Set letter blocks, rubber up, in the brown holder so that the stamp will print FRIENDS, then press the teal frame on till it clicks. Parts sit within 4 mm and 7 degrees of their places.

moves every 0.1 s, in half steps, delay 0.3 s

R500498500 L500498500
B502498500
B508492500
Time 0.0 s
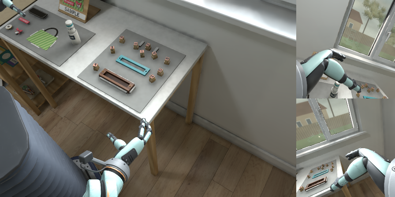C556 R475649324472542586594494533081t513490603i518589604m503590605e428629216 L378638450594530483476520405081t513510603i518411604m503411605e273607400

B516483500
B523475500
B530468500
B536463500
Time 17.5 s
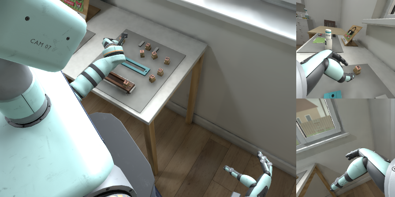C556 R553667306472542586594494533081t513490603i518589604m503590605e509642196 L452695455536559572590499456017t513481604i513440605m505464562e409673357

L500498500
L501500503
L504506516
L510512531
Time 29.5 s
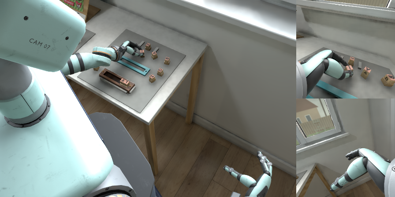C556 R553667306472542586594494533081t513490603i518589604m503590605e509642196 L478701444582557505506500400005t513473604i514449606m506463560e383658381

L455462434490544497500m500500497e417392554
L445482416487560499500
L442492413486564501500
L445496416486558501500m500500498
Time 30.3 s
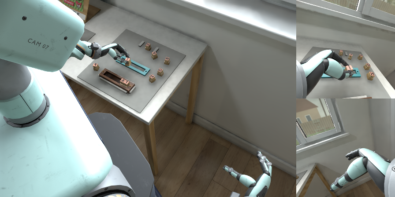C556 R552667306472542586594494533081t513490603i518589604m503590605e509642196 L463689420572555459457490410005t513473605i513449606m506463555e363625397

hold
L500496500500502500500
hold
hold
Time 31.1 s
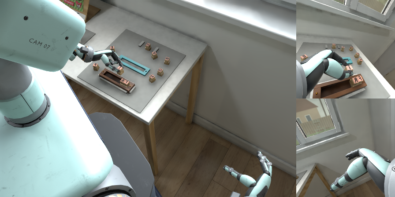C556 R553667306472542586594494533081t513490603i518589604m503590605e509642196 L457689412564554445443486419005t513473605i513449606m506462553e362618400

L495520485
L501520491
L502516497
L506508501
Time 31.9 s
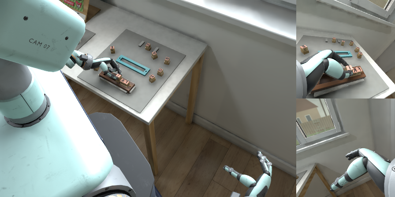C556 R553667306472542586594494533081t513490603i518589604m503590605e509642196 L456696407564554445444482419005t513473605i513449606m506462553e362622397

L494510494515500490500
L498510496
L499508497
hold
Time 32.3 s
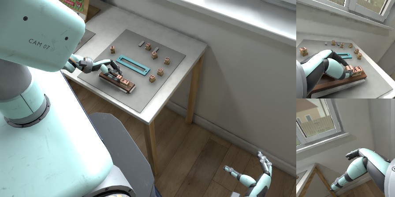C556 R553667306472542586594494533081t513490603i518589604m503590605e509642196 L456698407568555451444495417005t513473605i513449606m506462553e359629389

hold
hold
Lt500495499i501504499
Lt500501500i500501500
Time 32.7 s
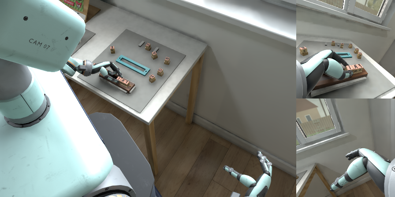C556 R553667306472542586594494533081t513490603i518589604m503590605e509642196 L456699406569554452444499417005t513473605i513449606m506462553e359632387

L500496500i500499500
Lt500502500i500499500
Lt500502500i500498500
Lt500503500i500497500
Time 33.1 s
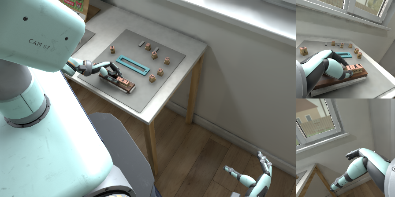C556 R553667306472542586594494533081t513490603i518589604m503590605e509642196 L455699406569554453444499417007t513474605i513448606m506462553e359632387

Lt500507500i500493500m500501503
Lt500506500m500502506
Lt500504500m500502506
Lm499501506
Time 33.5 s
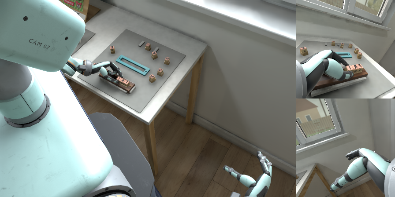C556 R553667306472542586594494533081t513490603i518589604m503590605e509642196 L455699406569554453444499417010t513477605i513445606m506462553e359632387

hold
Lm500499503
L498488503500498500500i499500500
L495472509
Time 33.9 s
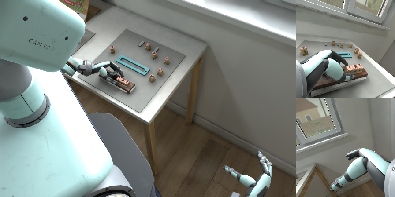C556 R553667306472542586594494533081t513490603i518589604m503590605e509642196 L455699406569554453444499417017t513481605i513440606m505464560e359632387

L487468527500490500500
L471480553502478501500
L461492574502468501500
L455500585502458501500
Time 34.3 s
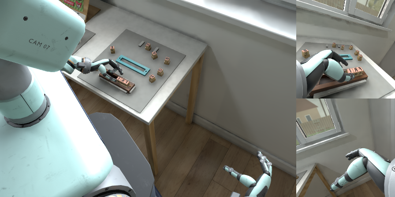C556 R553667306472542586594494533081t513490603i518589604m503590605e509642196 L455696408570555454445499416018t513482605i513440606m506463562e358630387

L453504588502450501500
L454504589502446504500
L457504586502450504500
L460504581502458501500
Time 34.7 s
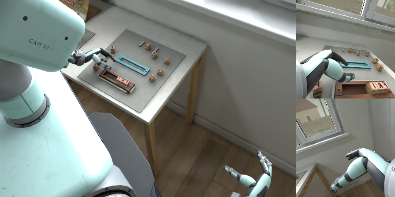C556 R553667306472542586594494533081t513490603i518589604m503590605e509642196 L446695426579555474469499405018t513482605i513440606m506463562e355630382

L467502569502468501500
L474502552501476503500
L485500533
L494500515500494500500
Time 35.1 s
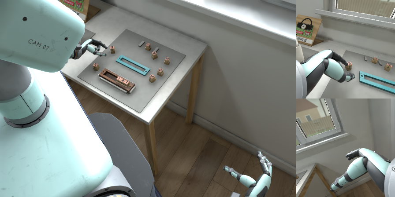C556 R553667306472542586594494533081t513490603i518589604m503590605e509642196 L437696445582557501502500400018t513482605i513440606m506463562e356638374

hold
hold
L501496498
L510500499
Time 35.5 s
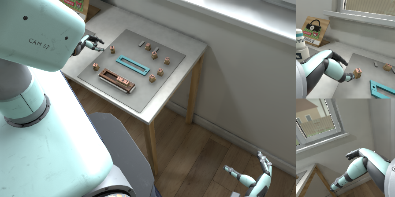C556 R553667306472542586594494533081t513490603i518589604m503590605e509642196 L434696451582557508510500401018t513482605i513440606m506463562e358640374

L525510501
L535516504
L537516503
L530512504
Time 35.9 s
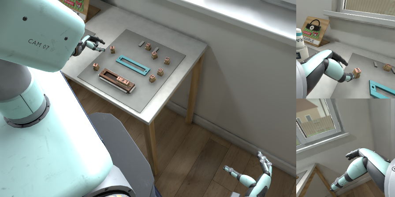C556 R553667306472542586594494533081t513490603i518589604m503590605e509642196 L436697451582557509511500401018t513482605i513440606m506463562e359641374

L520508502
L512502500
hold
hold
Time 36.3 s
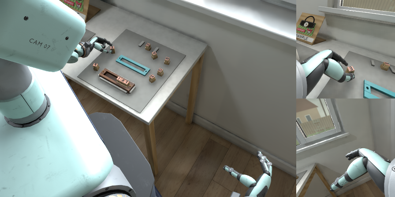C556 R553667306472542586594494533081t513490603i518589604m503590605e509642196 L443701452582557509511500401018t513482605i513440606m506463562e364647375

hold
Lt500493500i500507500
Lt500488500
Lt500491500i501508500
Li501507499
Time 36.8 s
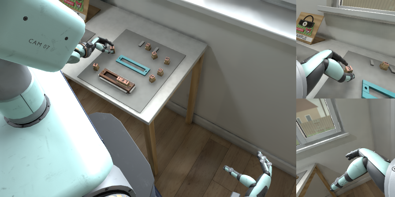C556 R553667306472542586594494533081t513490603i518589604m503590605e509642196 L444701452582557509511500401018t513482605i513440606m506463562e365648376

Lt500498499
Lt500494498i501508498m500500499
Lt501491497i501509497m500500497
hold
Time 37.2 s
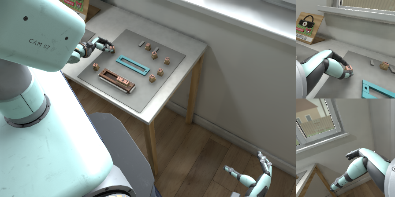C556 R553667306472542586594494533081t513490603i518589604m503590605e509642196 L444701452582557509511500401006t513473605i513447606m506463562e365648376

L500488500t501491497i501509497m500500497
L500468500m500500497e484480507
L503452488500506500500e473462514
L507446469498516499500
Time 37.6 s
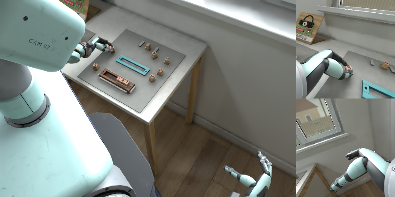C556 R553667306472542586594494533081t513490603i518589604m503590605e509642196 L444701452582557509511500401004t513473604i513448605m506463560e365648376

L514456448494530499500m500500497
L521476429490544497500
L524490419489552498500
L525496417488556500500m500500498
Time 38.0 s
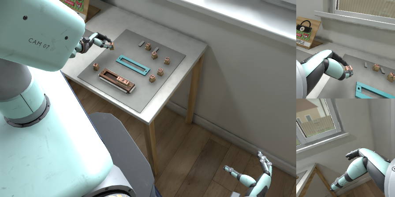C556 R553667306472542586594494533081t513490603i518589604m503590605e509642196 L445691447582557501502499400004t513473604i513448605m506463557e360640378

L523498421488554500500
L521496424488548500500
L518496434490536501500
L513496450495524501500
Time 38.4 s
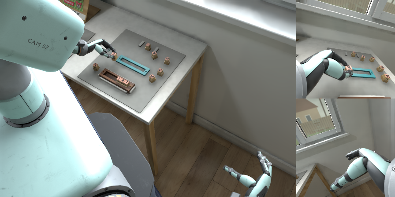C556 R553667306472542586594494533081t513490603i518589604m503590605e509642196 L450690429576556466465491407004t513473604i513448605m506463554e357624390

L509496468497514501500
L504496486
hold
L500498500500502500500
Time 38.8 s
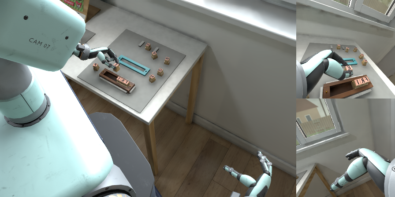C556 R553667306472542586594494533081t513490603i518589604m503590605e509642196 L454690415565554447445486418004t513473604i513448605m506463554e361616399

hold
hold
hold
hold
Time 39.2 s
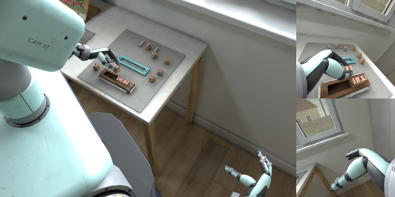C556 R553667306472542586594494533081t513490603i518589604m503590605e509642196 L454690414564554445443486419004t513473604i513448605m506463554e362615400

L501496498
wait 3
L491504483499498502500
L484510472496494502500
L486516476
L493520484
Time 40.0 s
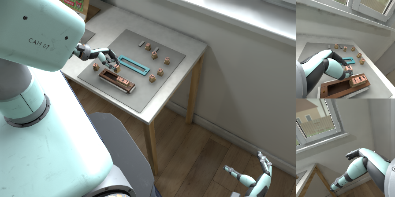C556 R553667306472542586594494533081t513490603i518589604m503590605e509642196 L454690414564554446443486419004t513473604i513448605m506463554e362615400

L501520491
L504516498
L506508501
L508500502502500501500
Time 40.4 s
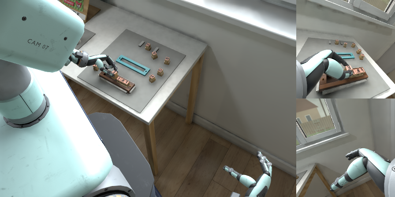C556 R553667306472542586594494533081t513490603i518589604m503590605e509642196 L452694409565553446446484418004t513473604i513448605m506463554e359618396

L504502498510500494500
L500504493520500486500
L495508492521500487500
L495510492515498490500
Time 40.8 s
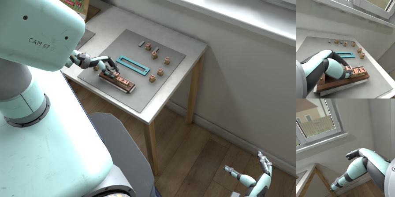C556 R553667306472542586594494533081t513490603i518589604m503590605e509642196 L453696410565554447445485418004t513473604i513448605m506463554e361621396

L498510496
L498506499501500498500
L500502500
hold
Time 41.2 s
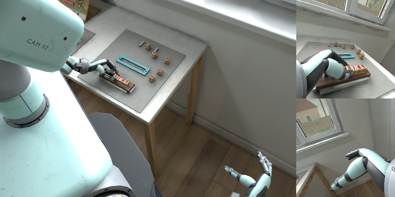C556 R553667306472542586594494533081t513490603i518589604m503590605e509642196 L452698408570554454445500416004t513473604i513448605m506463554e358629387

hold
Lt500494498i501507498
Lt500498500i500502500
Lt500501500i500499500
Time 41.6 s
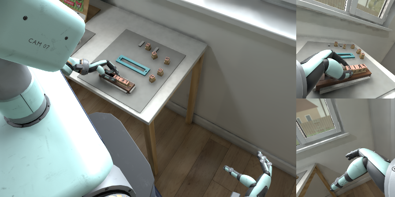C556 R553667306472542586594494533081t513490603i518589604m503590605e509642196 L452699409570554454445501416004t513473604i513448605m506463554e358630386

Lt500501500i500499500
Lt500502500i500498500
Lt500502500i500497500
Lt500506500i500494500m500500501
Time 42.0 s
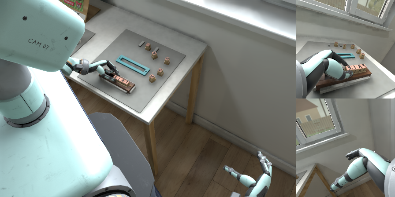C556 R553667306472542586594494533081t513490603i518589604m503590605e509642196 L452699409570554454445501416006t513474605i513447606m506463554e358630386

Lt500506500i500494500m500501504
Lm500500505
Lm499500505
Lm499500505
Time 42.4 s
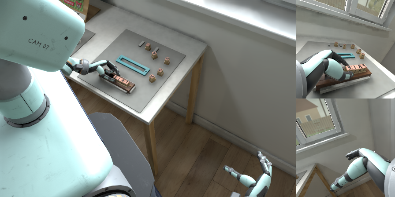C556 R553667306472542586594494533081t513490603i518589604m503590605e509642196 L452699409570554454445500416012t513478605i513443606m506463554e358630386

hold
L501494498
L504480500m500500502
L512468503502502501500
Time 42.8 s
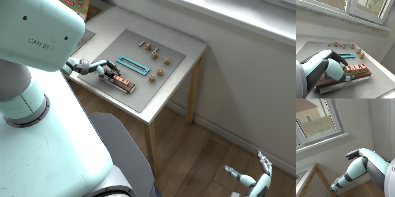C556 R553667306472542586594494533081t513490603i518589604m503590605e509642196 L452699409570554454445500416017t513481604i513440606m505464560e358630386

L536474510502510504500
L564484514504516505500
L581494520505524508500
L589498522507528509500
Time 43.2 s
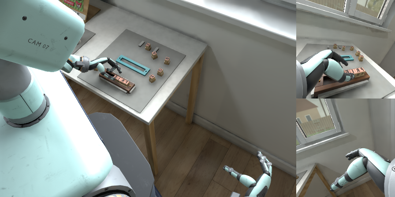C556 R553667306472542586594494533081t513490603i518589604m503590605e509642196 L455695409569555453444501417017t513481604i513440606m505464562e358628388

L584500524507526509500
L574498520507522509500
L555496516506516506500e564490545
L538496511504510505500
